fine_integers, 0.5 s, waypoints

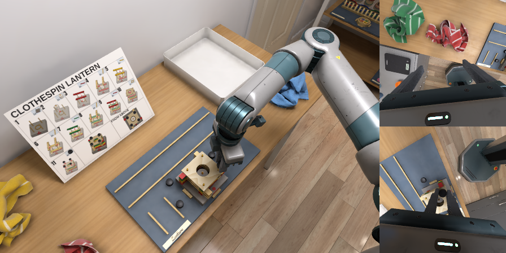R 468 -286 142, 0 0 -100, -57 82 0, 25. L 677 244 304, 0 0 -100, 0 -100 0, 128. Base. Camera 444 99 898, 18 -52 -83, -93 -37 3
46817,-28577,14177,9302,-29947,35,2502,67746,24422,30393,-31407,-20,28,12800,0,0,0

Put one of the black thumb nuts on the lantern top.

47012,-28179,13417,12723,-28675,29,0,67756,24399,30392,-31402,-20,27,12800,3,0,-4
